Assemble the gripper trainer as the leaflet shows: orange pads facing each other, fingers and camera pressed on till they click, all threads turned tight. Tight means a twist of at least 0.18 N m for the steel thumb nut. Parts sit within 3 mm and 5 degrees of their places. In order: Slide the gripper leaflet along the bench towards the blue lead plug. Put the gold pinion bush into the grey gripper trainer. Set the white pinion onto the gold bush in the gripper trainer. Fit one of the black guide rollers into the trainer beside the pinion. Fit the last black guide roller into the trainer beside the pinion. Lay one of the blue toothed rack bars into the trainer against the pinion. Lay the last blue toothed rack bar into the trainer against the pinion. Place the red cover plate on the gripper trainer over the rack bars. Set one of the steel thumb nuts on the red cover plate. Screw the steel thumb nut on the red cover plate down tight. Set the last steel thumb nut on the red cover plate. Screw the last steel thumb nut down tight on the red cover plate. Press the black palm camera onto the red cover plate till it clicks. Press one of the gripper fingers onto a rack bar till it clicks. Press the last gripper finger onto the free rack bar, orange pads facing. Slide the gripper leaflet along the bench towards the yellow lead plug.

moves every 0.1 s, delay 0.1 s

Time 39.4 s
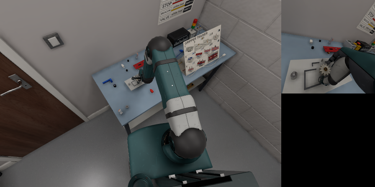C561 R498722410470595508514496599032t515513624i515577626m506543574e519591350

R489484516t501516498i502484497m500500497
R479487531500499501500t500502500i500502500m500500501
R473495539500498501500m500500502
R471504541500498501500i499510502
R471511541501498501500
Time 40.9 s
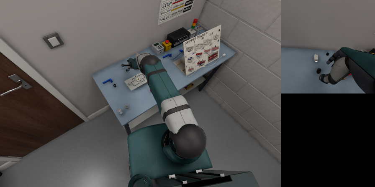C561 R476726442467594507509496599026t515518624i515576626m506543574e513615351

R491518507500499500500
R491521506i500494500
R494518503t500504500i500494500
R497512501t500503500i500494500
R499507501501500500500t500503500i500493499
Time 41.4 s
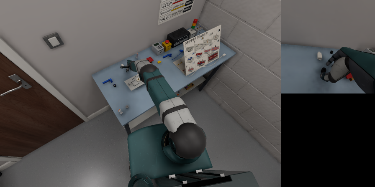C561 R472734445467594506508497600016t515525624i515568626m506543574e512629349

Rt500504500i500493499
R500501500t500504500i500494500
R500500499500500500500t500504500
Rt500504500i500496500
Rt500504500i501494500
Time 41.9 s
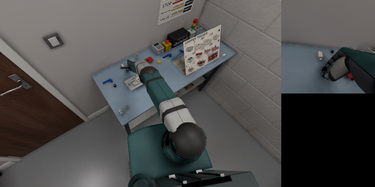C561 R472735445467594506508496600007t515530624i516560626m506543574e512631349

Rt500501500i500498500
Rt500504499i501495498m500500499
R500501500t500505498i501495497m500500497
Rt500505499i501495499
Rt500503499i500498500m500500497
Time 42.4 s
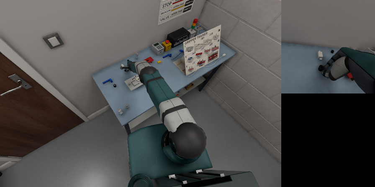C561 R472736445467594506508496600000t515534623i517554624m506544573e512632348

Rt500501501i500500502m500500502
Rt500502501i500498501
R500497500t500487501i499517501
R500492500t500481500i499522499
R501484500t500483500
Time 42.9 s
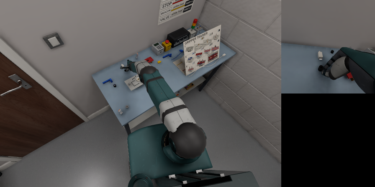C561 R472735445467594506508496600006t515531625i516560626m506543574e512631349

R503473500t500491500i499511499
R503474499
R502486499
hold
hold
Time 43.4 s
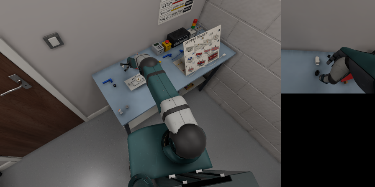C561 R473725445467594507508496600027t515517624i515575625m506544574e512618350

hold
R502500496501505506500
R504501493501511511500
R505502492502512513500
R505504492503511513500
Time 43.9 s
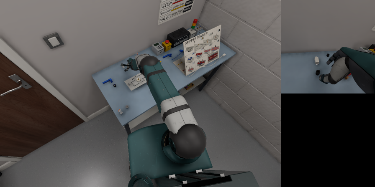C561 R474725443458590512519496598027t515517625i515575625m506544574e512616351

R505507492503511514500
R504508493504510513500
R502505495503506508500
hold
hold
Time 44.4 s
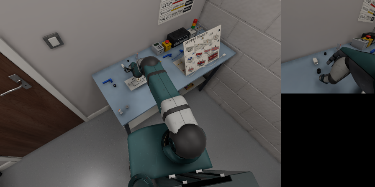C561 R475728440444579525535496594027t515517625i515575625m506544574e513617351

hold
R492507507500499500500t500506500i500496500
R486514513
R487517510500499500500t500506500i500496500
R491515506500499500500t500505500i500496500
R495511503t500505500i500496500
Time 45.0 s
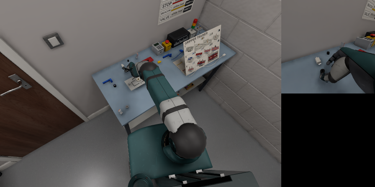C561 R471732443443579523534496594020t515523625i515572625m506543574e512627349

R497507502t500504500i500496500
R499503501t500505500i500496500
Rt500505500i500496500
Rt499504500i500496500
Rt499504500i500496500
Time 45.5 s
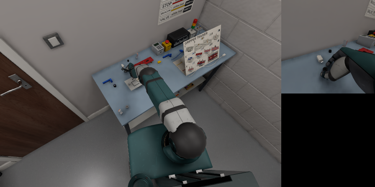C561 R469736445443579523533496594011t516529625i515567625m506543574e511633348

Rt499505500i500496500
Rt498505500i500496500
Rt498505499i500496500
Rt499502499i500499500
Rt500506498i501495498m500500499
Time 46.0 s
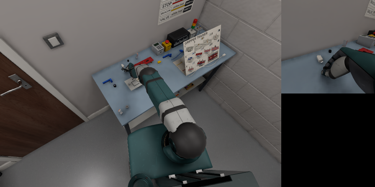C561 R469736445443579523533496594004t516534625i515562626m506543574e511633348

Rm500500497
R500499500t500504499i501496499
R500495500m500500497
R501489499m500500497
R507477492i500496499m500500497
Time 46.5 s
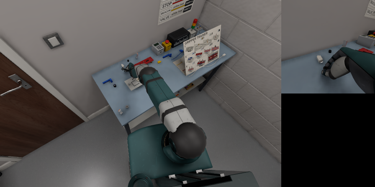C561 R469735444443579523533496594003t516535624i516562625m506544571e511631348

R513466483
R520466474500501500500
R526473467499502500500t500505499i500495499m500500499
R529481463499503500500t501506498
R529487461500503500500t501507498i501494498m500500498
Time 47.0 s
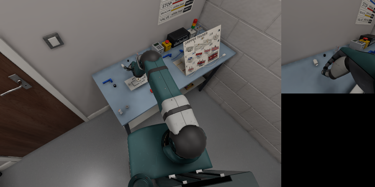C561 R478720434444579525535496593003t516535625i515562625m506544568e513606351

R530492460500503500500i501493498m500500497
R531496460499503500500t500508498i501492498
R531499460499504500500m500500497
R530502461499504500500m500501498
R527504465500504500500m500501498
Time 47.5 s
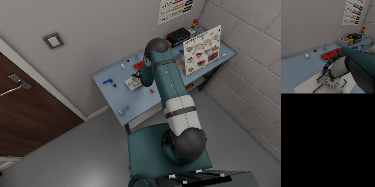C561 R495716412445579528541496591002t516535624i515561626m507544565e519592350

R522506471500503500500
R512504484
Rt501506498i501493498
R500501499t501505498i501494498
Rt501503499i501496499m500500502
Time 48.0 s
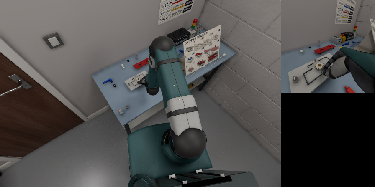C561 R504717400447579531545496589003t516535624i515562626m507545563e522591350

Rt501504499m500499503
R501503500i500497499m500499504
R501507500
R500508500
R500506500
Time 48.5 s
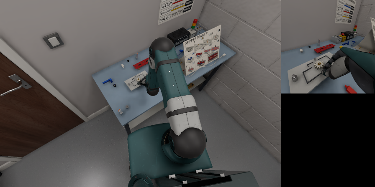C561 R504720400447579531545496589003t516535624i515562625m507544567e522593351

R500503500500500500500
hold
hold
R501503500
R501506499
R500506499
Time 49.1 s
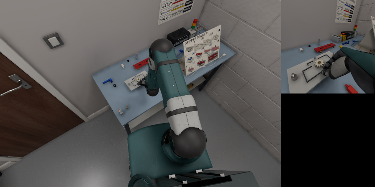C561 R504721400447579531545496589003t516535624i515562625m507544567e522595351

R500504500
Ri501495499m500500501
Rt500505499
Rt500506498i501494498m500500499
Rt500507498
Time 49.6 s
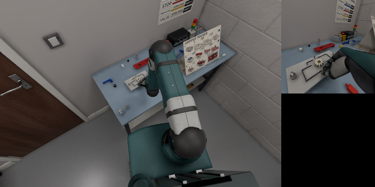C561 R504722400447579531545495589003t517535625i516561625m507544568e522596352

Rt500506499i500495499
Rt500502500i500498500m500500501
R499502499t500499500i500501500
R499501499t500497500i500504500
Rt500495500i500505500
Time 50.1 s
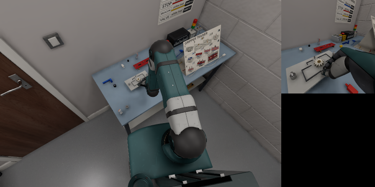C561 R504722400447579531545495589004t517534625i516561625m507544567e522596352

hold
R500500500i499504501
Ri499504501
hold
R500499500t500494499i500508500m500500501
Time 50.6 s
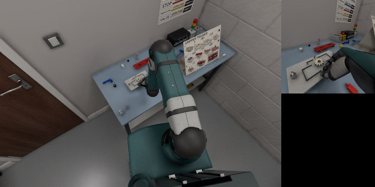C561 R504722400447579531545496589011t517529625i516566625m507544568e522596352

R500494500t499489500i499515500m500500502
R499485501i500510500m500500505
R498470500500499499500t499493500i500503500
R496458499499498499500i500498500m499500504
R493452499499497498500
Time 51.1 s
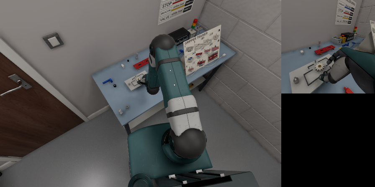C561 R504713400447580530544496590027t516519625i516577626m507544572e523589350

R490452498499496498500
R486452497499496498500m500500501
R483453497499495498500
R480454497499495498500
R477456496499494498500
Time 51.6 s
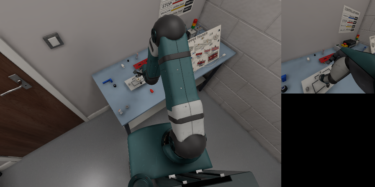C561 R497686398448582525537496593027t515518625i515576626m506544574e522564337

R473458494499493498500
R469461494499492498500
R465465493499491498500
R461468492499491498500
R458474492500490498500
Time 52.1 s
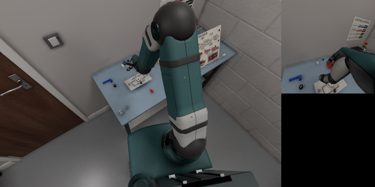C561 R481665395449584516523496597027t515518625i515576626m506544574e520547321

R455480491500490498500
R458489491499491499500
R465497492500492499500
R479500495
R492501498
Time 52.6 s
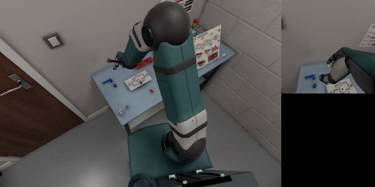C561 R461658391449586507507496600027t516518625i515576626m506544574e514544314

R498500499500500500500
hold
R499499500500500500500
B500500495
R500500500 B500500486
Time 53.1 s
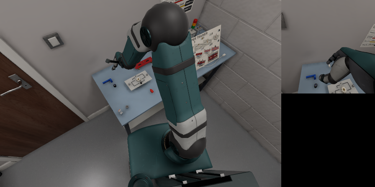C561 R460658391449586507506496600027t516518625i515576626m506544574e513544314

B500500475
R501500501 B500500465
B500500457
R501500500 B500500449
R501500500 B500500441
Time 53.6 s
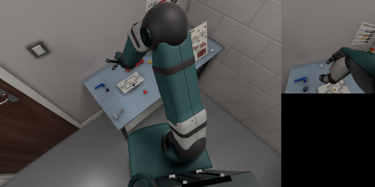C561 R460658391449586507506496600027t516518625i515576626m506544574e512544313

B500500434
B500500430
R501500500 B500500426
B500500423
B500500420
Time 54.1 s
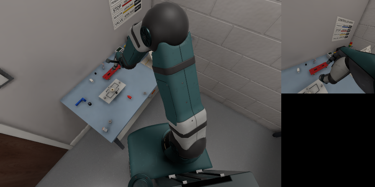C561 R460658391449586507506496600027t515518625i515576626m506544574e512544313

B500500420
B500500421
B500500424
B500500428
B500500432
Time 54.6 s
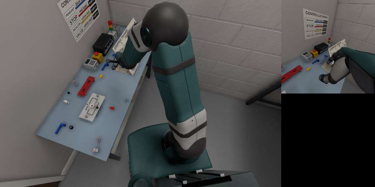C561 R460658391449586507506496600027t515518625i515576626m506544574e512544313

B500500438
B500500445
B500500454
R500500500 B500500462
B500500471
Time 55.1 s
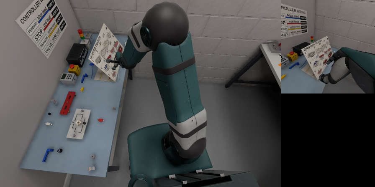C561 R460658391449586507506496600027t515518625i515576626m506544574e512544313

R500500500 B500500481
B500500491
R499499499 B505500498
B518500500
B533500501
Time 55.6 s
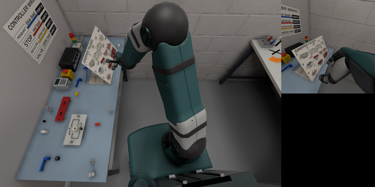C561 R460658391449586507506496600027t515518625i515576626m506544574e513544314

B545500501
B553500500
B556500500
B554500500
B547500500
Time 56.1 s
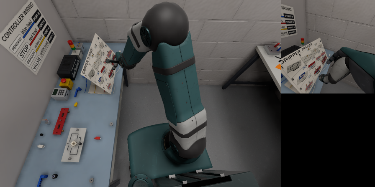C561 R460658391449586507506496600027t516518625i515576626m506544574e514544311

B537500500
B523500500
B509500501
B500500507
B499500518
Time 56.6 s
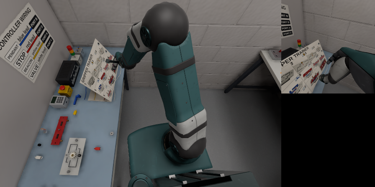C561 R460658391449586506506496600027t515518625i515576626m506544574e513544313

B500500530
R499501501 B500500540
B500500549
B500500558
R499500499 B499500565
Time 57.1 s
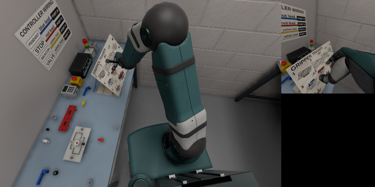C561 R460658391449586506506496600027t515518625i515576626m506544574e514544314

B500500570
B500500574
R500500500500500500500 B500500577
B500500577
B500500576
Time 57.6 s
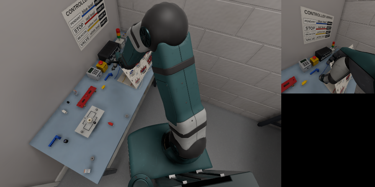C561 R459658390449586506506496600027t515518625i515576626m506544574e513544314

B500500574
B500500570
B500500564
B500500557
B500500549
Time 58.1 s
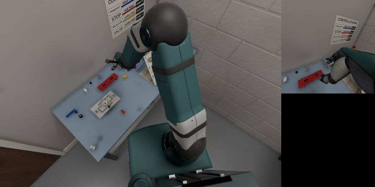C561 R459658391449586506506496600027t516518625i515576626m506544574e514544314

R501499500 B500500539
B500500529
R501500501 B500500518
hold
R501500501
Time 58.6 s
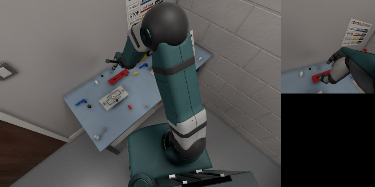C561 R460658391449586507506496600027t516518625i515576626m506544574e513544314

hold
hold
hold
R500500500500500500500
R500503500
R500508500e500508500
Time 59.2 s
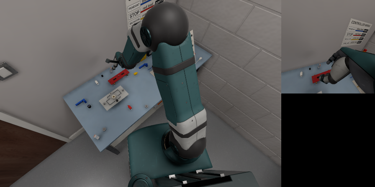C561 R460658391449586507506496600027t516518625i515576626m506544574e513544314

R500513500e501514499
R500517500e501518499
R500521500e500520501
R500526500e498523503
R500524500e499522502
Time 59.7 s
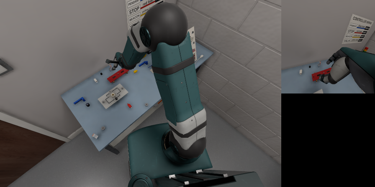C561 R460659391449586507506496600027t515518625i515576626m506544574e513544314

R500521500e500521501
R501519500e501520499
R501521500e500521500
R500520500e500520500
R500520500e500520500
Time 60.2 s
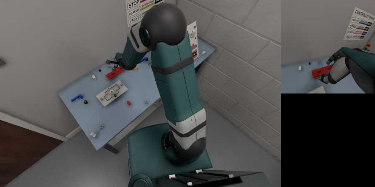C561 R460660391449586507506496600027t515518625i515576626m506544574e513544315

R500519500e500520500
R500520500e500520500
R500521500e500520500
R500521500e500521500
R500520500e500520499
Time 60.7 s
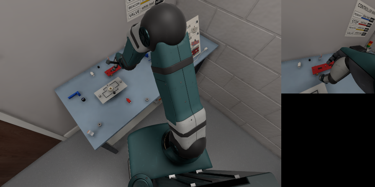C561 R460660391449586507506496600027t515518625i515576626m506544574e513544315

R500519500e501520499
R501521500e500521500
R501521500e500521500
R500520500e500521500
R500520500e500520500
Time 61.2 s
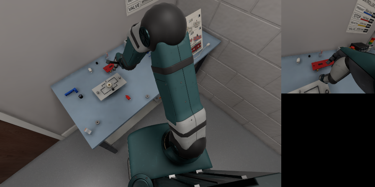C561 R460660391449586507506496600027t515518625i515576626m506544574e513544315

R500517500e501519499
R500513500e502516496
R500507500e502510497
hold
hold
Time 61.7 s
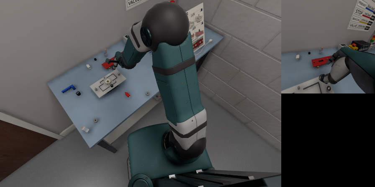C561 R460658391449586507506496600027t515518625i515576626m506544574e513544314

hold
hold
hold
R489496511500499500500
R477492523
R470496530500498500500
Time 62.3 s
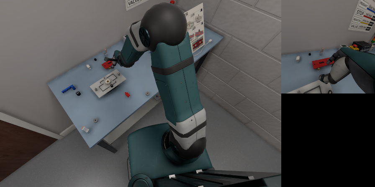C561 R456657395449586506505496600027t515518625i515576626m506544574e512545314

R468502532500498500500
R468508533500498500500
R469513532
R470517531501499501500
R471520531501499501500
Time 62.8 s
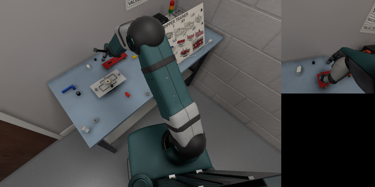C561 R439660412449586504502497600027t515518625i515576626m506544574e504557324

R473524529501499500500
R474526527501499500500
R478525523
R484522518501500501500
R492513510
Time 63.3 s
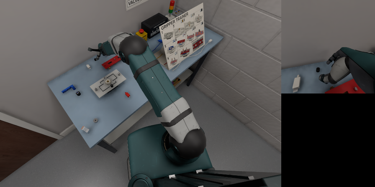C561 R425673426449586503500497600027t515518625i515576626m506544574e496578335

hold
R501500500500500500500
hold
hold
R493508503t500505500i500495500
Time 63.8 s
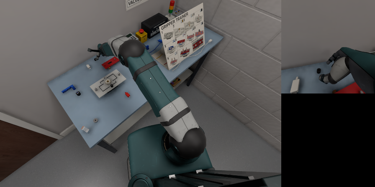C561 R424675428449586503500496600027t515518625i515576626m506544574e494583336

R485516506500499500500
R485519506t500505500i500495500
R491516504501499500500t500505500i500495500
R496511501t500505500i500495500
R498507500t499505500i499495500
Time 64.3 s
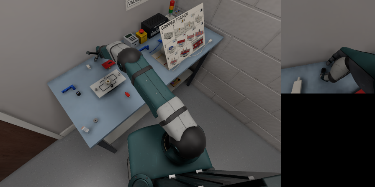C561 R418683430449586502498496600018t516524625i516570626m506544574e491594338

R499503500t499505500i499494500
Rt499505500i500494500
Rt500505500i501494500
R500501500500500500500t500505500i501493500
Rt499505500i500494500
